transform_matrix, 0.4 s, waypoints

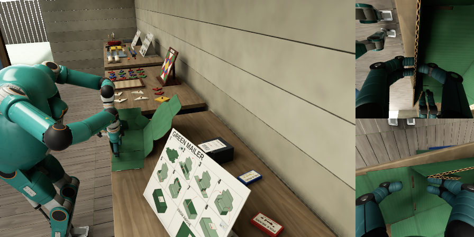R 437 -124 803, -1 31 -95, -1 95 31, 45, tips 0 -31 130, 12 30 131, -12 30 131. L 398 22 826, 0 -16 -99, 100 0 0, 0, tips 0 10 129, 12 -5 130, -12 -5 130. Base. Camera 624 -1299 1500, 10 90 -42, 99 -12 -3
right matrix: -1.000 -0.009 -0.006 0.437 -0.011 0.950 0.313 -0.124 0.003 0.313 -0.950 0.803; gripper: 0.045; thumb: 0.000 -0.031 0.130; index: 0.012 0.030 0.131; middle: -0.012 0.030 0.131
left matrix: -0.004 1.000 0.002 0.398 0.988 0.004 -0.156 0.022 -0.156 0.001 -0.988 0.826; gripper: 0.000; thumb: 0.000 0.010 0.129; index: 0.012 -0.005 0.130; middle: -0.012 -0.005 0.130
base: 0.000 0.000 0.000

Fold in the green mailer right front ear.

right matrix: -1.000 -0.010 -0.002 0.468 -0.010 0.977 0.211 -0.163 0.000 0.211 -0.978 0.808; index: 0.012 0.031 0.131
left matrix: -0.005 1.000 -0.006 0.397 0.988 0.004 -0.154 0.023 -0.154 -0.007 -0.988 0.822; thumb: 0.000 -0.006 0.118; index: 0.012 0.008 0.121; middle: -0.012 0.007 0.124
